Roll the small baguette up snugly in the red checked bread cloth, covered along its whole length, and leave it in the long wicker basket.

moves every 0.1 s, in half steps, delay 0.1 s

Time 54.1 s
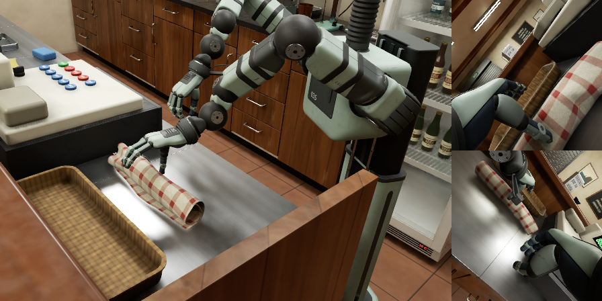C531 R484635522500600500424500435022t513522604i518556606m503557605r490557602e520561599 L463639460456587477577550541081t513511603i518411604m504410605r489410602e545561464

L482482483507488490500
L492480490511482483500
L501484496515478478500
L504494493515476478500
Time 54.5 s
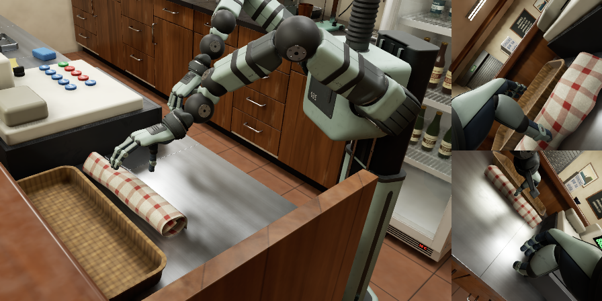C531 R484635521500600500424500435022t513522604i518556606m503557605r490557602e520561599 L459635455465591478576541550081t513510603i518411604m504410605r489410602e545561463

L508506488515478478500
L507508490511484483500
L506504492507490490500
L505500496
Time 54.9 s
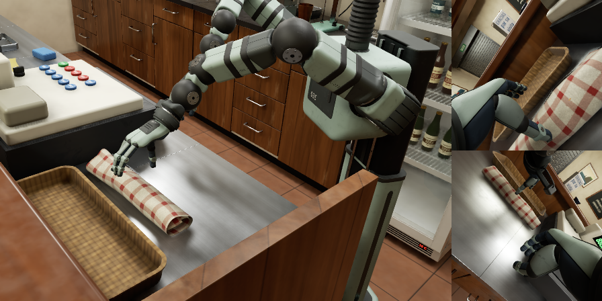C531 R484635522500600500424500435022t513522604i518556606m503557605r490557602e520561599 L460636454483597485572523565081t513510603i518411604m504410605r489410602e544563464

hold
hold
hold
hold
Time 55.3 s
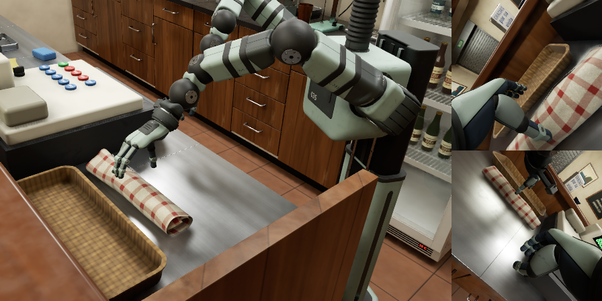C531 R484635522500600500424500435022t513522604i518556606m503557605r490557602e520561599 L460636454485598485571521567081t513510603i518411604m504410605r489410602e544563464

hold
L503500499
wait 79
L504514505500498500500
L505530511
L503544509
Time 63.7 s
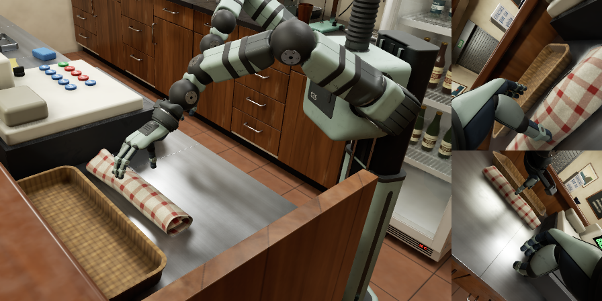C531 R484635522500600500424500435022t513522604i518556606m503557605r490557602e520561599 L460637454485598485571521567081t513510603i518411604m504410605r489410602e543564465

L503552507
L503556502
L504548501
L504530501
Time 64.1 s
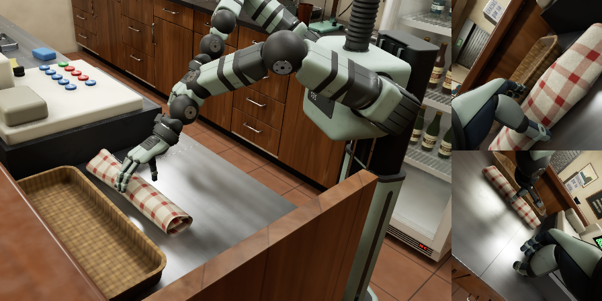C531 R484635522500600500424500435022t513522604i518556606m503557605r490557602e520561599 L460649456485598485571521567081t513510603i518411604m504410605r489410602e540571466

L503512499
hold
L503500499
hold
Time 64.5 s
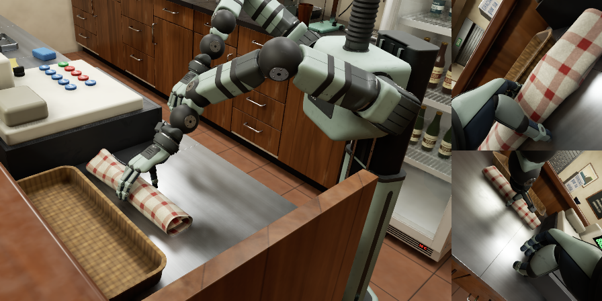C531 R484635522500600500424500435022t513522604i518556606m503557605r490557602e520561599 L460653456485598485571521567081t513510603i518411604m504410605r489410602e539573466

hold
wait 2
Lt500492501i500503501m500503500r500503500
Lt500490501i500505501m500506500r500505500
Lt500491501i500505501
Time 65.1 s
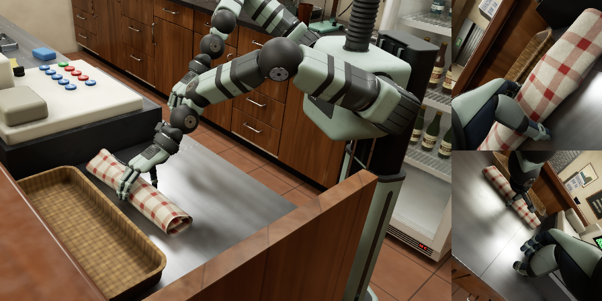C531 R484635522500600500424500435022t513522604i518556606m503557605r490557602e520561599 L460654456485598485571521567081t513506604i518413605m504412605r489412602e539574466

Lt500493500i500503500m500506500r500504500
L503498499t500493500i500500499m500506500r500504500
Lt500493500i500499499m500506500r500504500
Lt500493500m500505500r500504500
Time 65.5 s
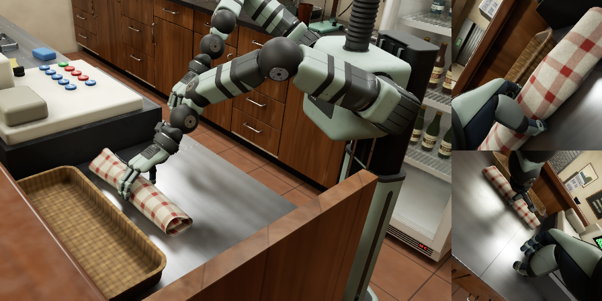C531 R484635522500600500424500435022t513522604i518556606m503557605r490557602e520561599 L460653456485598485571521567065t513497604i518420607m504419605r489417602e539573466

Lt500493500i500498498m500505500r500504500
Lt500494500i500495498m500505500r500504500
Lt500498500i500493498r500504500
Lm500501500r500501500
Lt500492500i500498499m500502500
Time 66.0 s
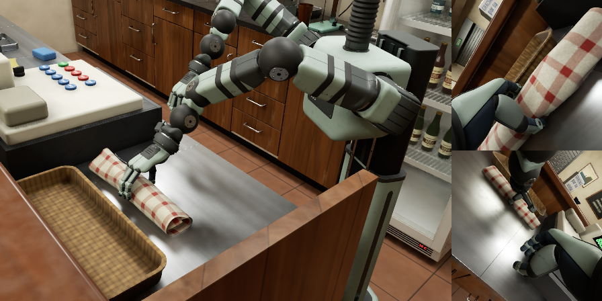C531 R484635522500600500424500435022t513522604i518556606m503557605r490557602e520561599 L460653456485598485571521567062t513494604i518417606m504422605r489422602e539573466

Lt500486500i500503501m500504500
Lt500484499i500505501m500505500
Li500504501
hold
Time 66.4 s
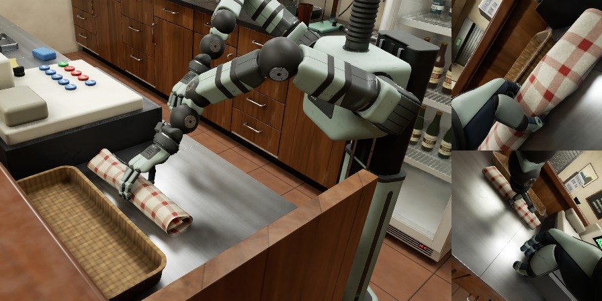C531 R484635522500600500424500435022t513522604i518556606m503557605r490557602e520561599 L460654456485598485571521567058t514490604i517419607m503420605r489421602e539574466

Lt500487499m500507500r500503500
Li500504501
hold
Lt500486498
hold
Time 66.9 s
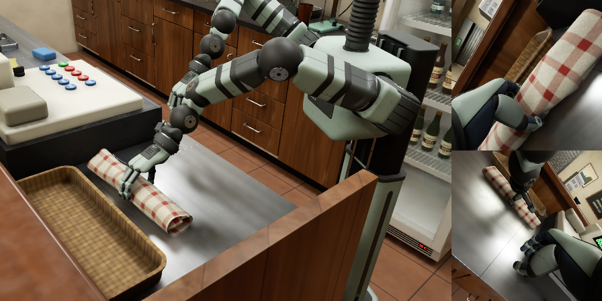C531 R484635522500600500424500435022t513522604i518556606m503557605r490557602e520561599 L460653456485598485571521567058t514489604i517418607m503420605r489421602e539574466

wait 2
L503486499
L504476498m500508500
L502462497i500505501
L500450493
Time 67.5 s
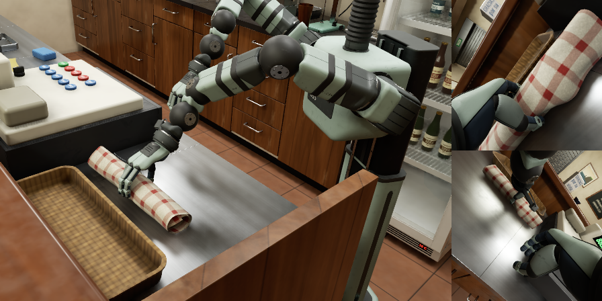C531 R484635522500600500424500435022t513522604i518556606m503557605r490557602e520561599 L460651456485598485571521567058t514489604i517418607m503420605r489421602e539572466

L491440482499498502500
L484440470498498503500
L476448457495498504500r500503500
L469460445494498505500
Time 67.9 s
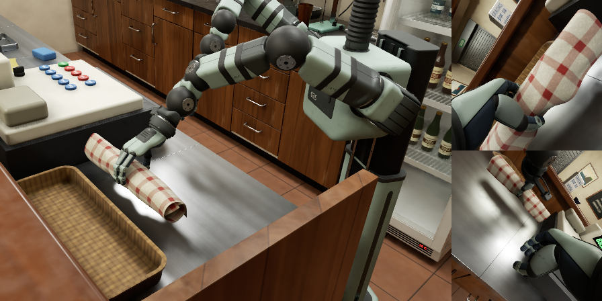C531 R484635522500600500424500435022t513522604i518556606m503557605r490557602e520561599 L459641453484598484570522568057t514489604i517419607m503420605r489421602e542567465

L466478440496498507500
L463488434496498507500
L461492433497498505500
L460494434497498505500t500486498
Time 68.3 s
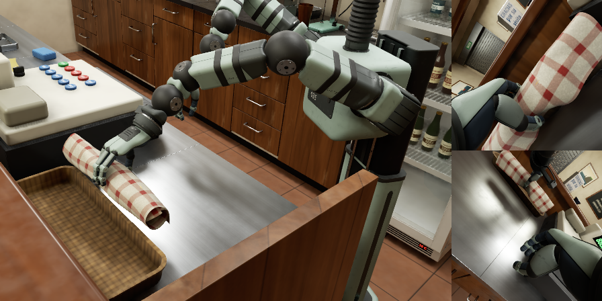C531 R484635522500600500424500435022t513522604i518556606m503557605r490557602e520561599 L450634439481596480568528568056t514489604i517419607m503421606r489422602e540570463

L460500434494498505500
L463504436494498505500
L472504452497498505500
L483504464
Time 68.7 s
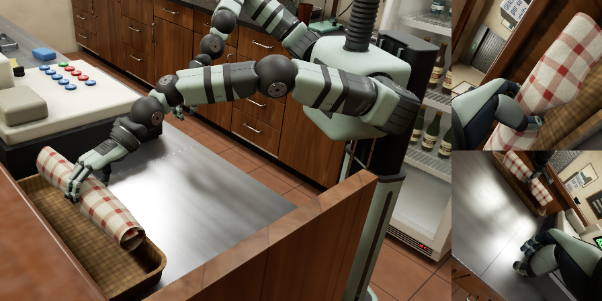C531 R484635521500600500424500435022t513522604i518556606m503557605r490557602e520561599 L441634423478595476566532568056t514489604i517419607m503421606r489422602e536584462

L489500471497500505500
L489498473e494572498
L490498479499500504500e499548487
L497500483e502524482
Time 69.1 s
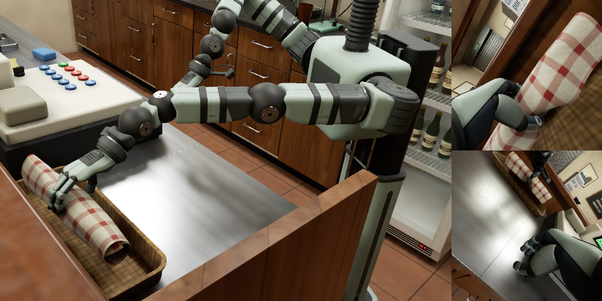C531 R484635522500600500424500435022t513522604i518556606m503557605r490557602e520561599 L436635416476594475565535568056t514489604i517419607m503421606r489422602e534599463

L503500485499498502500e501510484
hold
hold
hold
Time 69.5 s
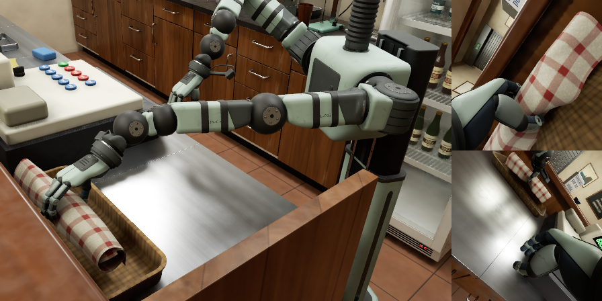C531 R484635521500600500424500435022t513522604i518556606m503557605r490557602e520561599 L434635413476593474564536568056t514489604i517419607m503421606r489422602e534602460

hold
hold
hold
hold
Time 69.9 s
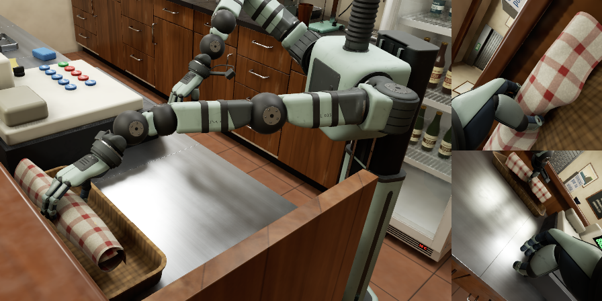C531 R484635522500600500424500435022t513522604i518556606m503557605r490557602e520561599 L434635414475593474564536568056t514489604i517419607m503421606r489422602e534602460

hold
hold
L511510505500504500500
L513526509500508500500e497480508
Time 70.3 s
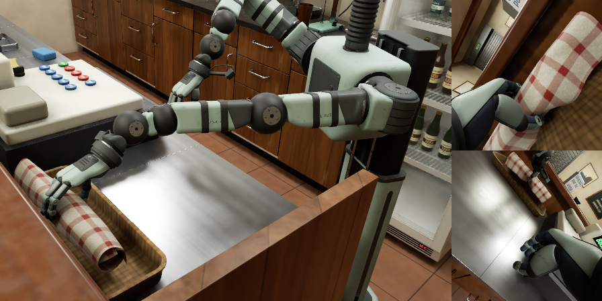C531 R484635521500600500424500435022t513522604i518556606m503557605r490557602e520561599 L434635414475593474564536568056t514489604i517419607m503421606r489422602e534602460

L516540516500512500500
L519550515500512500500
L520546516500508500500
L520538513500504500500
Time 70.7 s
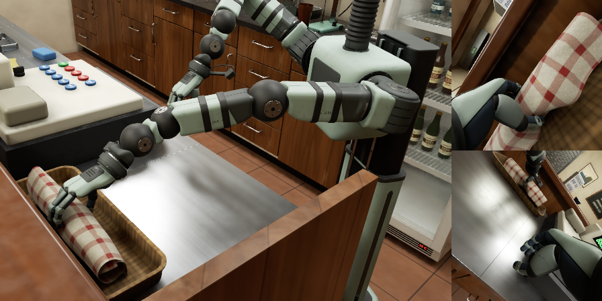C531 R484635521500600500424500435022t513522604i518556606m503557605r490557602e520561599 L436644416474593476569536563056t514489604i517419607m503421606r489422602e534594461

L518526512
L517516511
hold
L506500502r500503500
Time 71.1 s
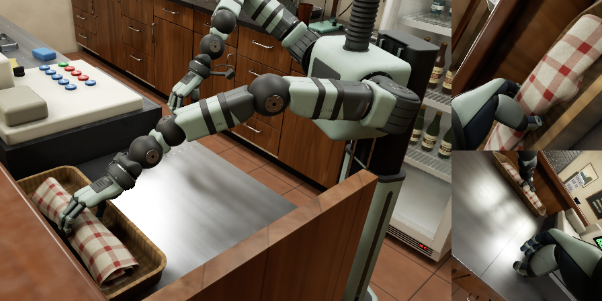C531 R484635521500600500424500435022t513522604i518556606m503557605r490557602e520561599 L439651419473593476570536561056t514488604i517419607m503421606r489422602e535591461

hold
hold
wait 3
L507500500
hold
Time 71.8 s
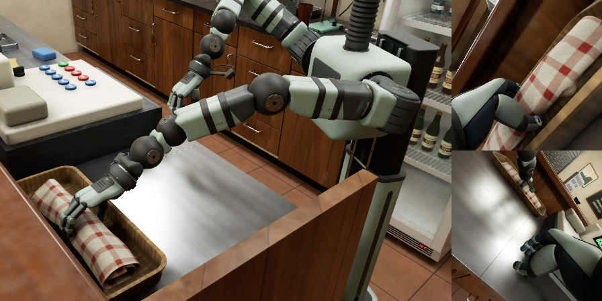C531 R484635521500600500424500435022t513522604i518556606m503557605r490557602e520561599 L439651419473593476570536561056t514488604i517419607m503421606r489422602e535591461

hold
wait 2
Lt499494501i500502500m500504500r500500501
Lt499509502i500497499m500498500r500495501
Lt499519500i500494499m500493500r500492500
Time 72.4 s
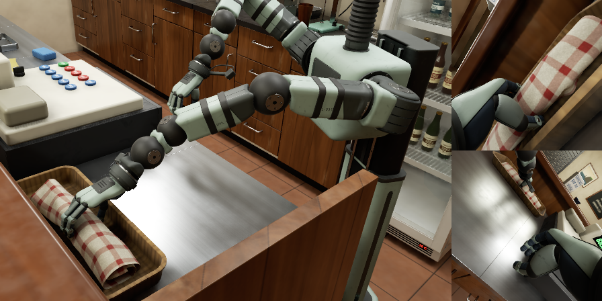C531 R484635521500600500424500435022t513522604i518556606m503557605r490557602e520561599 L439652419473593476570536561056t514488604i517419607m503421606r489422602e535591461

Lt499521498m500492499r500492500
Lt499520496m500494500
Lt499516496
L504502501t500513495
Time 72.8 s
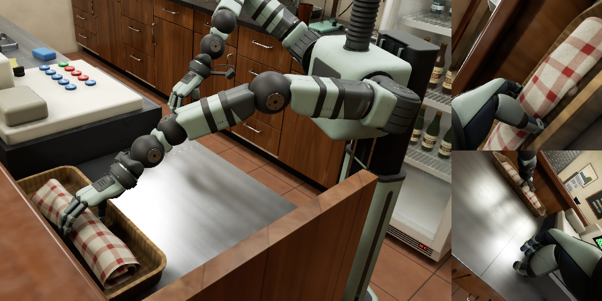C531 R485635522500600500424500435022t513522604i518556606m503557605r490557602e520561599 L439651419473593476570536562076t513503605i517415606m503414605r489413603e535590461

L504496501
L504472501
L506446502t500499501
L516430508t500494503
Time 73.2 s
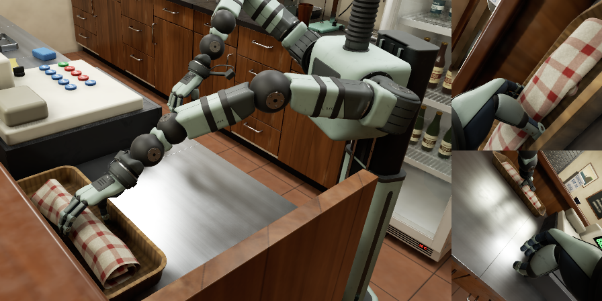C531 R484635521500600500424500435022t513522604i518556606m503557605r490557602e520561599 L439649419474594476570535561081t513516600i517415606m503413606r489413603e535588461

L529424517501500498500t500493503
L557428527502500497500t500495502
L585442536503500495500t500497501
L602454538504500493500
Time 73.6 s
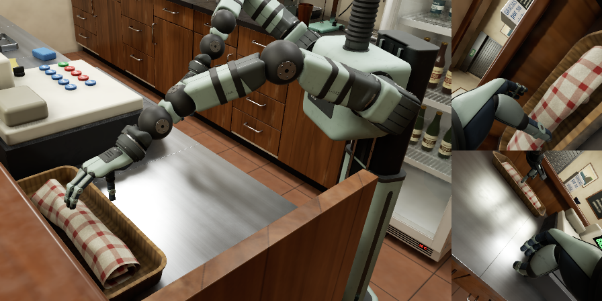C531 R484635521500600500424500435022t513522604i518556606m503557605r490557602e520561599 L446634423474594477571534562081t513509604i517415606m503413606r489413603e540570462

L610462538504500493500
L610466538504500493500
L602468535504500493500
L575476525504500493500
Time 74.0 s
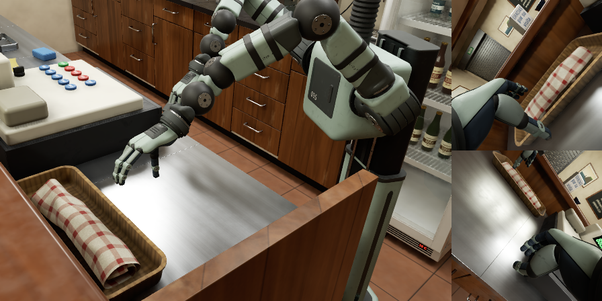C531 R485635522500600500424500435022t513522604i518556606m503557605r490557602e520561599 L468625433478596481573530562081t513508604i517415606m503413606r489413603e555548464

L548486515
L523496506
hold
L503500499
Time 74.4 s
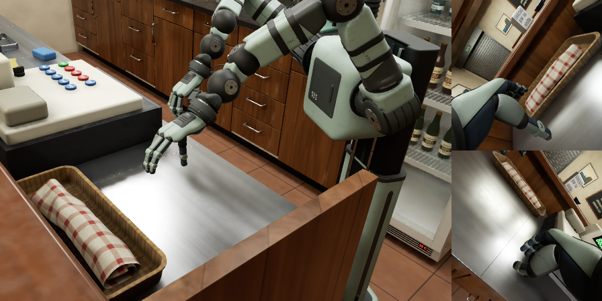C531 R485635522500600500424500435022t513522604i518556606m503557605r490557602e520561599 L480621437480596482574527562081t513508604i517415606m503413606r489413603e564541465

hold
hold
hold
hold
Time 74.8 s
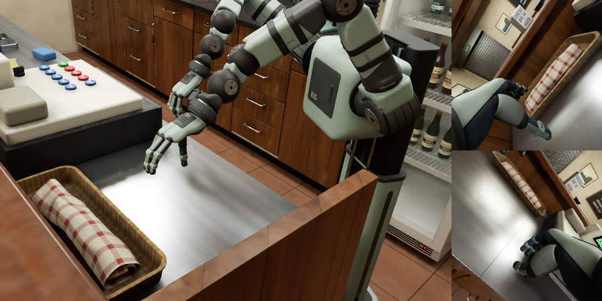C531 R484635521500600500424500435022t513522604i518556606m503557605r490557602e520561599 L480622437480596483574526562081t513508604i517415606m503413606r489413603e564541465

hold
hold
hold
hold
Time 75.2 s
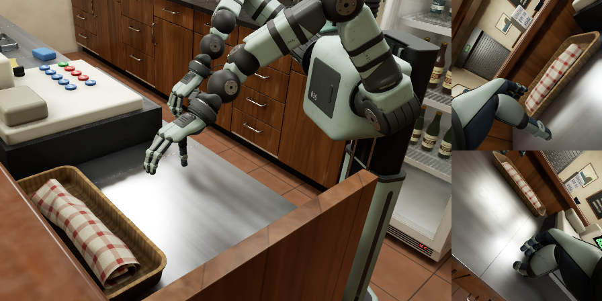C531 R484635521500600500424500435022t513522604i518556606m503557605r490557602e520561599 L480622437480597483574526562081t513508604i517415606m503413606r489413603e564541465

hold
hold
hold
hold
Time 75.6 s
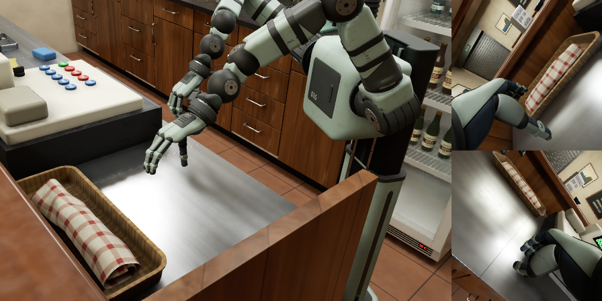C531 R484635521500600500424500435022t513522604i518556606m503557605r490557602e520561599 L480622437480597483574526562081t513508604i517415606m503413606r489413603e564541465

done
